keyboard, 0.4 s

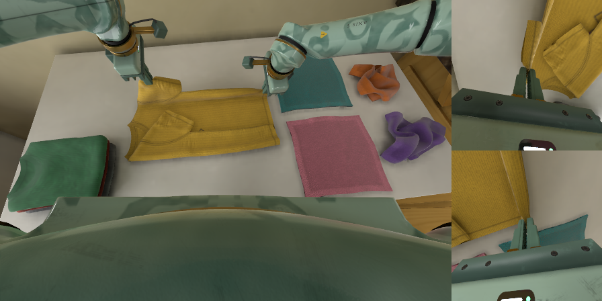R 137 458 403, -4 96 29, -12 -29 95, 4. L -223 374 366, -3 98 18, 12 18 -98, 5. Base. Head 0 69. Camera 1289, 0 93 36, 100 0 0

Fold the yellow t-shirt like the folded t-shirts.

R> d2 s16 i5 j1 x4 L> d6 f5 s48 i3 z2
